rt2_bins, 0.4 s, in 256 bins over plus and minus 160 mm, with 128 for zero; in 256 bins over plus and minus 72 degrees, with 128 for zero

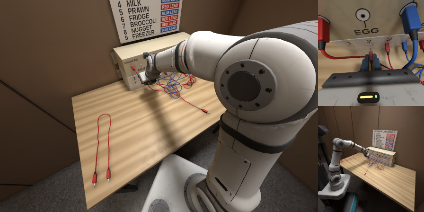R 427 480 71, 30 49 -82, 84 -54 -1, 11. Base. Head 26 52. Camera -9 183 491, 56 27 -78, 43 -90 0

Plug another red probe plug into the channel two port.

0 130 132 127 126 129 130 255 128 128 128 128 128
